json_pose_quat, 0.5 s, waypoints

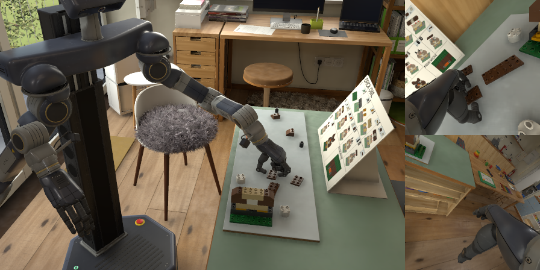R 335 -329 895, 0 0 -100, 100 1 0, 96, tips 15 -12 123, 21 106 124, 4 106 125, -13 107 122, -28 104 102. L 550 306 769, 0 1 -100, -94 -35 0, 25, tips 16 -19 106, 16 -74 107, 6 -43 75, -10 -40 66, -22 -39 60. Base. Camera 1083 -692 1601, -56 65 -51, 76 65 0
{"right": {"position": [0.335, -0.329, 0.895], "rotation": [0.000, -0.704, -0.710, 0.001], "gripper": 0.096, "thumb": [0.015, -0.012, 0.123], "index": [0.021, 0.106, 0.124], "middle": [0.004, 0.106, 0.125], "ring": [-0.013, 0.107, 0.122], "little": [-0.028, 0.104, 0.102]}, "left": {"position": [0.550, 0.306, 0.769], "rotation": [0.002, -0.821, 0.571, 0.001], "gripper": 0.025, "thumb": [0.016, -0.019, 0.106], "index": [0.016, -0.074, 0.107], "middle": [0.006, -0.043, 0.075], "ring": [-0.010, -0.040, 0.066], "little": [-0.022, -0.039, 0.060]}, "base": [0.000, 0.000, 0.000]}

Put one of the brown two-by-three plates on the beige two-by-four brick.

{"right": {"rotation": [0.001, -0.704, -0.710, 0.001]}, "left": {"gripper": 0.017, "thumb": [0.016, -0.023, 0.106], "index": [0.018, -0.067, 0.107], "ring": [-0.010, -0.040, 0.067], "little": [-0.021, -0.039, 0.060]}}
